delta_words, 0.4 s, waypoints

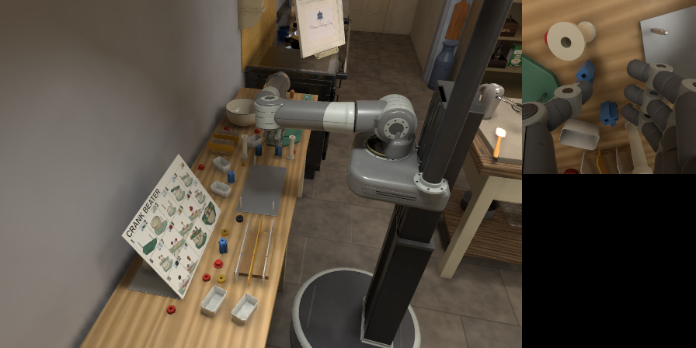R 88 921 1470, 3 100 -2, -47 -1 -88, 37, tips 0 -32 175, 30 28 178, 0 28 178, -30 28 178. Base. Camera 1036, 1 61 79, 100 -1 0

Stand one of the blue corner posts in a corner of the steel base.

R right 13 down 22 away 34 tipaway 1 cw 2 tipleft 1 close 1t500501501i500500501m500500501r500500501
